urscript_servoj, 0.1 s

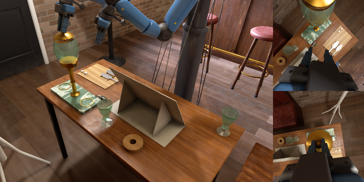R joints -14 50 69 3 -96 -6, 739 -42 1172, 36 14 -92, 35 -94 0, 21. L joints -17 24 106 7 -110 -15, 574 35 1119, 30 -21 -93, -58 -82 0, 42. Torso joints 801. Base. Camera 888 1044 1551, -38 -71 -59, -89 46 2
servoj([-0.2420, 0.8690, 1.2021, 0.0470, -1.6819, -0.1000]) # right
rq_move(198) # right
servoj([-0.3025, 0.4207, 1.8552, 0.1195, -1.9152, -0.2533]) # left
rq_move(142) # left
set_torso([0.801])
set_base([0.000, 0.000, 0.0000])

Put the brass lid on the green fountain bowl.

servoj([-0.2417, 0.8699, 1.1989, 0.0473, -1.6800, -0.1002]) # right
rq_move(103) # right
servoj([-0.3026, 0.4213, 1.8542, 0.1194, -1.9150, -0.2533]) # left
set_base([0.000, 0.000, 0.0001])
